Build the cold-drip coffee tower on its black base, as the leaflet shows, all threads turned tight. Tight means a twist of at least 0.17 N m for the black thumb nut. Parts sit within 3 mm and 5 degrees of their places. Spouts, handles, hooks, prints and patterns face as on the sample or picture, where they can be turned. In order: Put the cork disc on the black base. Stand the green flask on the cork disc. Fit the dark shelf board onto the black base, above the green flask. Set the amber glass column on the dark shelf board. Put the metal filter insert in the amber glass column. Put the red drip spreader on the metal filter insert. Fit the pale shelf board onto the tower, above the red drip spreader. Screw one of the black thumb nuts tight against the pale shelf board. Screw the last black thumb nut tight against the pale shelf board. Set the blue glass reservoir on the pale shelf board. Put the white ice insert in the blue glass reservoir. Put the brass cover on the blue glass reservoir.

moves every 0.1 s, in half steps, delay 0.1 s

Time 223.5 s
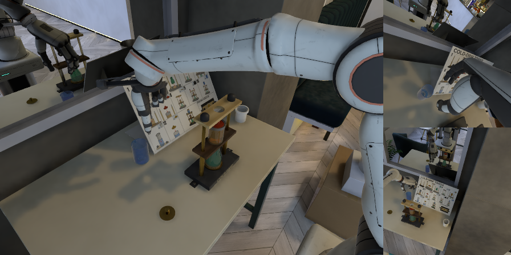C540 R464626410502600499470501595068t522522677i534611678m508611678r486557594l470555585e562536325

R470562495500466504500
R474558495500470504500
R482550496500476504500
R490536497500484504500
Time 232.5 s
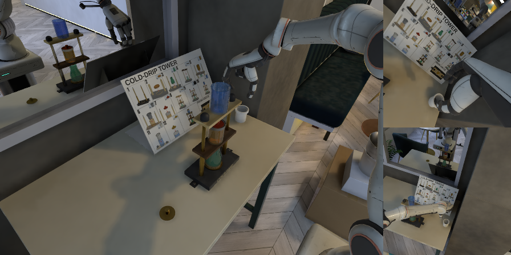C540 R551634470507600507423501564070t521521677i534612678m509612678r486557594l470555585e589539348

R521568530504500498500
R512552517
R505530507
R502512500
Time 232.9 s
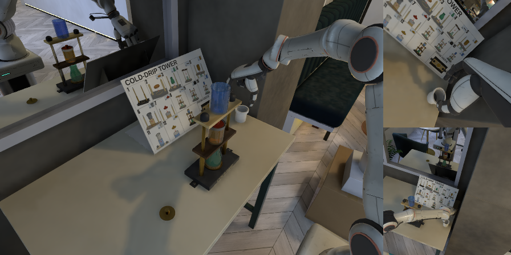C540 R555649477508599508423501564070t521521677i534612678m509612678r486557594l470555585e590546358

hold
hold
R500498498
hold
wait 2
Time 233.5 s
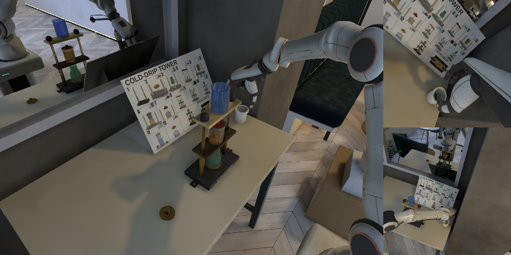C540 R555649477508599509423500564070t521521677i534612678m509612678r486557594l470555585e590546359

R500496496
hold
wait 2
R506510497
R512522497
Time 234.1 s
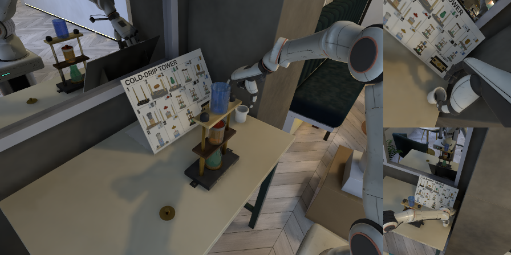C540 R555649477508599509423500564070t521521677i534612678m509612678r486557594l470555585e590546359

R514532498
R512532499
R508528499
R502518498t500503500i500497500m500497500
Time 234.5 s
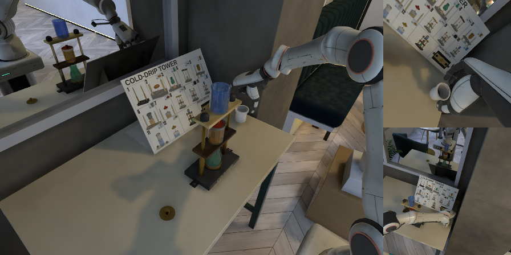C540 R558657477508599508423501564070t521521677i534612678m509612678r486557594l470555585e591548361

R500510496t500509500i500492500m500491500
R500504498t500501500i500499500m500499500
R500500498t500505499i499498500m500498499r500500499l500501499
Rt500502500i500497500m500497500r500499500l500501500
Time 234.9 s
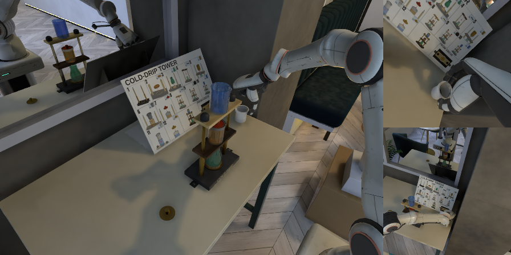C540 R558659477508599509423500564062t521525677i534608678m509608678r486557594l470555585e591549362

Rt500504500i500495500m500495500
Rt500504500i500495500m500495500r500500501l500500501
Rt500502500i500499500m500499500l500499500
Rt500506499i500499499m500498499r500501498l500500498
R500496498t501510498i499497499m500497498r500500496l501501496
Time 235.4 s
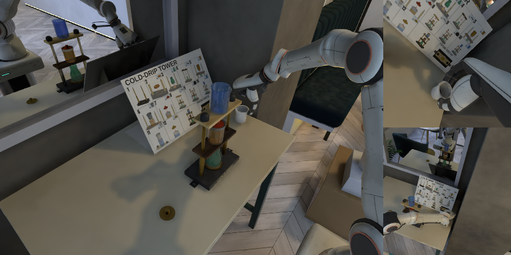C540 R558659477508599509423500564055t521527677i534604678m509604678r486557594l470556585e591549362

R500482498t501510498r500500496
R498464496t500510499i499495500m500495499r500500496l501501496
R496442485t500509499r500500496l501501497
R491424475r500500496l501501497
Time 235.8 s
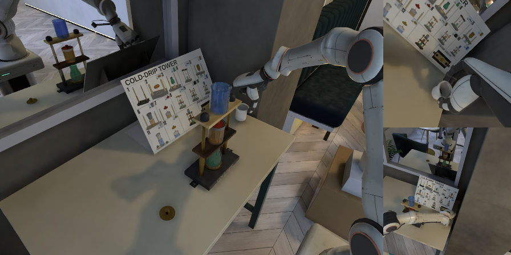C540 R558656477508599509423500564054t522529676i533605678m509605677r486557589l470557580e591548360

R486412464500498500500i500495499r500501496l500501497
R483408456
R479406449498498500500r499501496l500501497
R478408445498498500500
